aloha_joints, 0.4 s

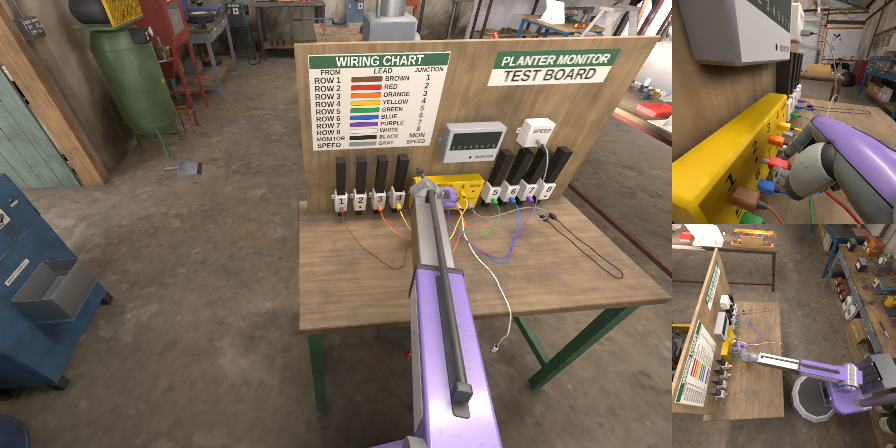R joints 21 84 273 -47 -47 109, 865 -409 982, 59 -16 -79, -13 -99 10, 0, tips 16 41 121, 15 64 122, 7 33 70, -8 28 64, -17 31 56. Torso joints 705. Base. Camera 39 154 1692, 72 -14 -67, -19 -98 0
[0.365, 1.460, 0.273, -0.816, -0.822, 1.906, 0.00, 0.016, 0.041, 0.121, 0.015, 0.064, 0.122, 0.007, 0.033, 0.070, -0.008, 0.028, 0.064, -0.017, 0.031, 0.056, 0.705, 0.000, 0.000, 0.000]

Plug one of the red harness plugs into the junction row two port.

[0.362, 1.461, 0.273, -0.817, -0.824, 1.907, 0.00, 0.021, 0.072, 0.103, 0.022, 0.029, 0.107, 0.007, 0.033, 0.070, -0.008, 0.028, 0.064, -0.017, 0.031, 0.057, 0.705, 0.000, 0.000, 0.000]
